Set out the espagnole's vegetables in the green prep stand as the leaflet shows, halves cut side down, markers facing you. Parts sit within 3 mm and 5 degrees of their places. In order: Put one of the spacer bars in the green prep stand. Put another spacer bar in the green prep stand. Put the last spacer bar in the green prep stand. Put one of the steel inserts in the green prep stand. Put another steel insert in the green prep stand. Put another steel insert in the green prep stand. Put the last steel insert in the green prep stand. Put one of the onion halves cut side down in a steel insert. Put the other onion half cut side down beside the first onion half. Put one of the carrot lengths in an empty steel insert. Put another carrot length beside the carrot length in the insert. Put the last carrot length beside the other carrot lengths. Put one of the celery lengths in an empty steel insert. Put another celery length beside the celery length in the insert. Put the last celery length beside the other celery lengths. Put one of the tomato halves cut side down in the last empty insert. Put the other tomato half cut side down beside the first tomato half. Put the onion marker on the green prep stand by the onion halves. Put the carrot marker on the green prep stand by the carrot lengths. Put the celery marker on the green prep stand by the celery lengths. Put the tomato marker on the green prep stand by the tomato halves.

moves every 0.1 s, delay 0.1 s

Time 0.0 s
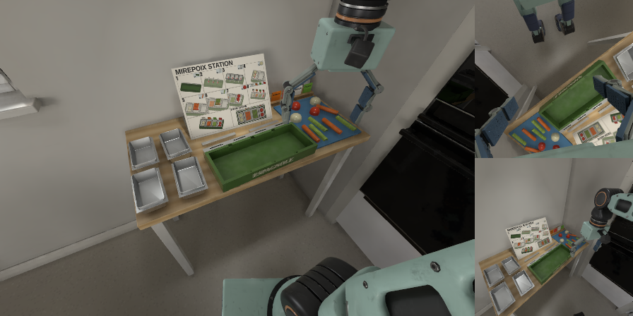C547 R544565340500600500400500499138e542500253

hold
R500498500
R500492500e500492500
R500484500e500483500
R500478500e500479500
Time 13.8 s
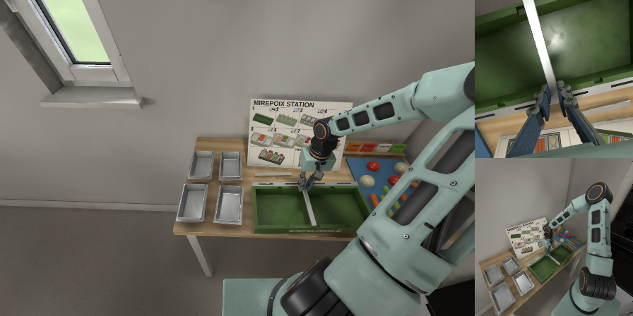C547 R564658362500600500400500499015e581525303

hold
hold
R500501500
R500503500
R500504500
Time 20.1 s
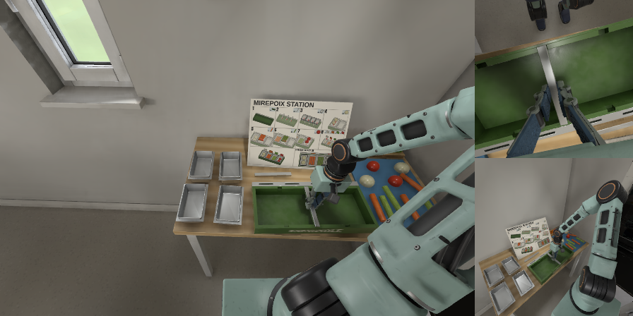C547 R568662345496600501400496499015e584522292

R499502499500500497500
hold
hold
R500500500500500500500
hold
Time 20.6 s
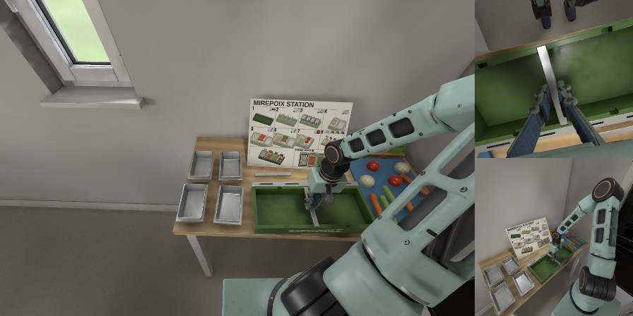C547 R568662345500600501400500499015e580520295

hold
hold
R500500500500500500519
hold
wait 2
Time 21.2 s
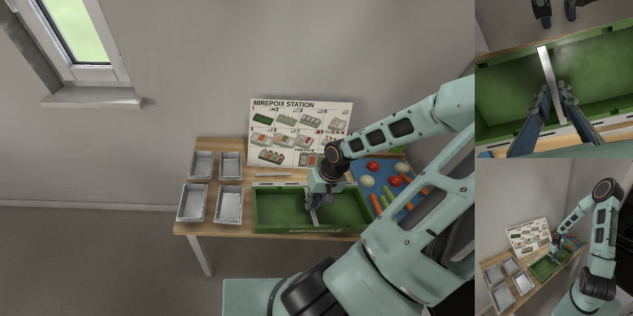C547 R568662345500600501400500499021e580520295

hold
hold
R500498500
R500490499
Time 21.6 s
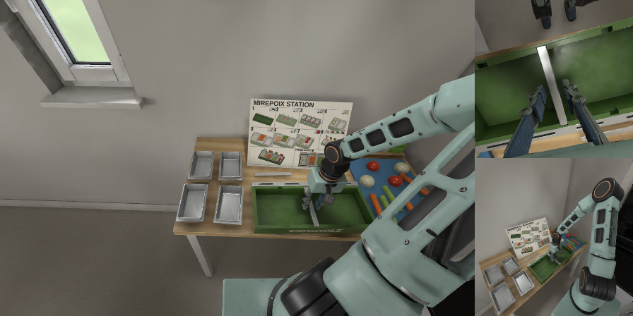C547 R568662345500600501400500499034e580520295

R498483501499498500516
R493481510500493500500
R488483520500488500500
R485489524500481500500
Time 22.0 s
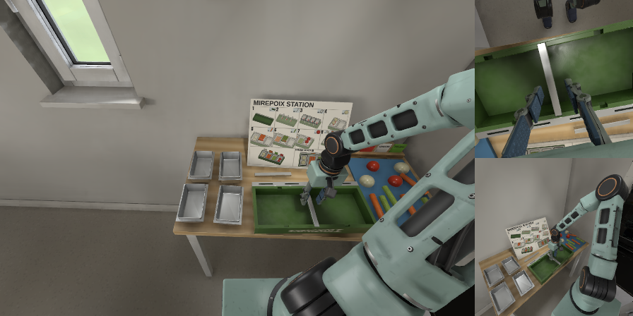C547 R565654349500600501401500489050e578518293

R485495524500475500500
R485498524500473500500
R484500525500473500500e511517517
R484501525500473500500
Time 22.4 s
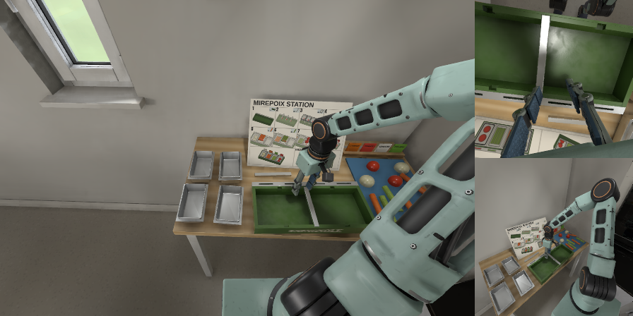C547 R558653360500600500413500451050e581524299

R485501524500474500500
R484502524501474500500
R485502524501473500500
R485502525500473500500
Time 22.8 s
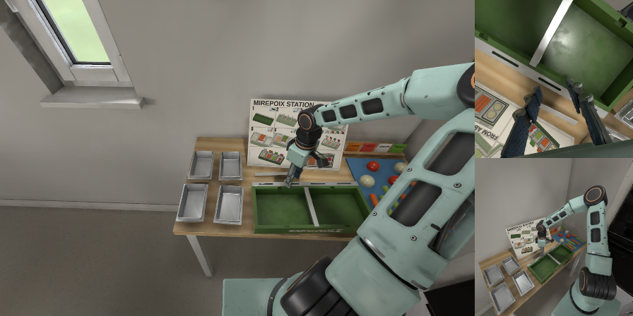C547 R551653370500600500440500420050e583531308

R485502525500474500500
R484502524501474501500e503520518
R484503524501474501500e502521518
R485505525501475500500e497521520
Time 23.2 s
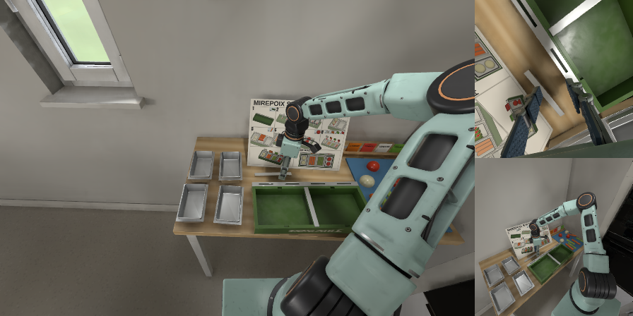C547 R545654380500600500472499404050e583538315

R485507524501477500500e495519520
R488509518501485500500e495516517
R492510511501493500500e495512512
R497507505
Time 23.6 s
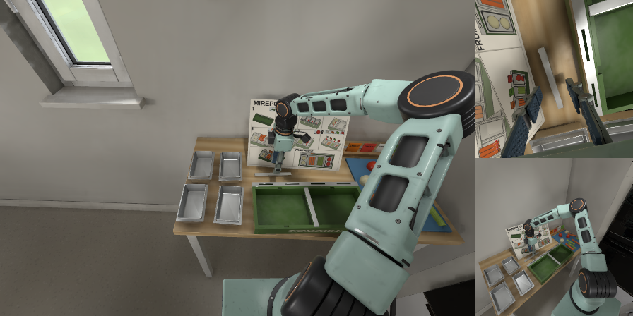C547 R539658389500600500500500400050e582547323

hold
R500500500
hold
R500502500500500500481
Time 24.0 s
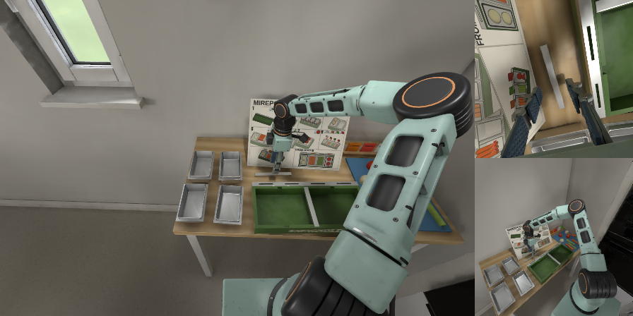C547 R539658390500600500501500400050e581548325

R502510499
R502519499
R501525499500499500500
R501525500
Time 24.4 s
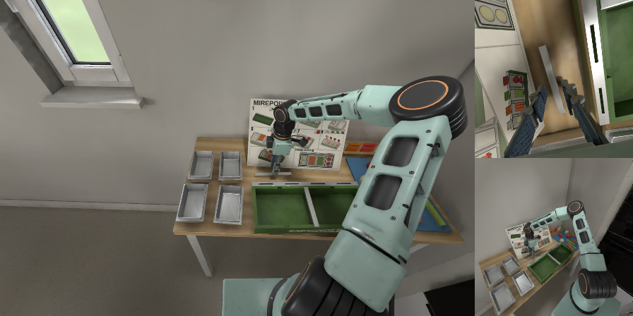C547 R540666389500600500502500400031e581551327

R500520500
R501513500
R500506500
R500502499
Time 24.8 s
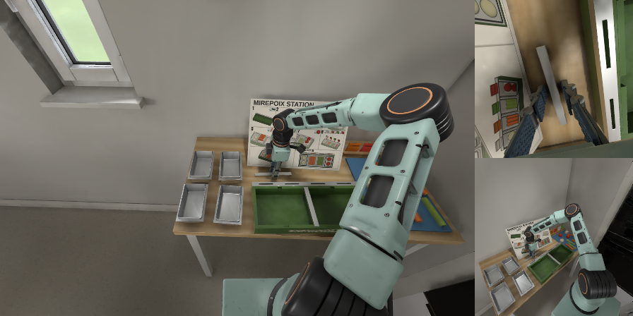C547 R540672390500600500502500400031e581555329

hold
hold
R500500500500500500469
hold
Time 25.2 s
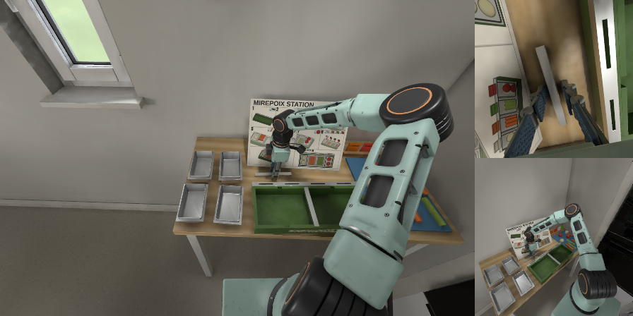C547 R540672389500600500502500400031e581554328

hold
hold
hold
hold
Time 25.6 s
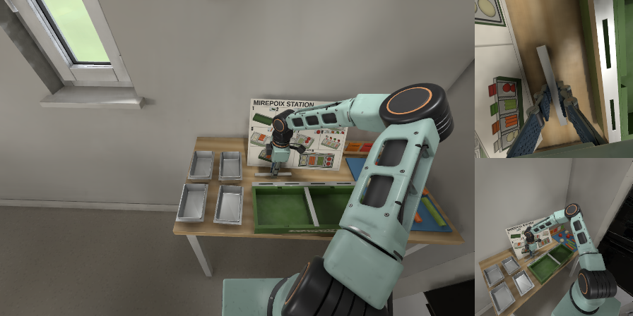C547 R540672389500600500502500400015e581554329

hold
hold
R500490500e503498497
R501479499499502500500
R501472494498511500500
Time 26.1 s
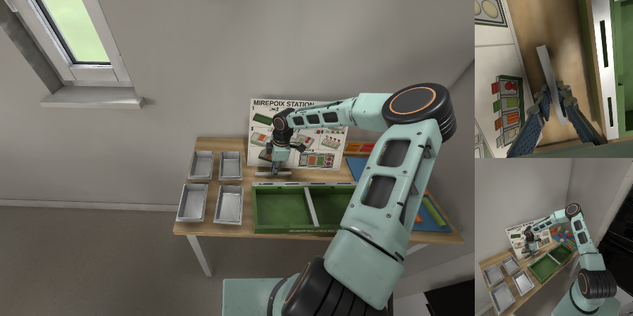C547 R540669389500600500502500400015e581554328

R501471488497520500500
R501475484496524501500
R501480480496526502500
R501485478496527502500e504484484
